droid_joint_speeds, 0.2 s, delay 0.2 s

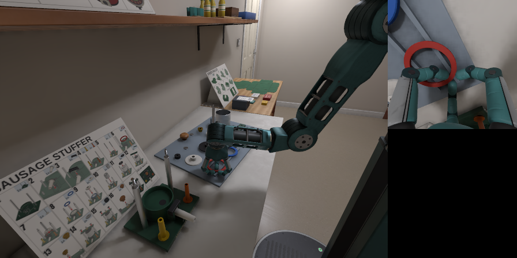R joints -24 15 84 -40 -99 -93, 457 92 865, 0 0 -100, -34 94 0, 16, tips 0 -16 136, 14 8 136, -14 8 136. Torso joints 776. Base. Camera 238 673 1414, 42 -77 -47, -89 -46 -5

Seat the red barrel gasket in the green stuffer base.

[0.00, 0.00, 0.00, 0.00, 0.00, 0.00, 0.93, 0.000, -0.005, -0.002, 0.002, -0.002, -0.008, 0.009, -0.006, -0.006, 0.000, 0.000, 0.000, 0.00]
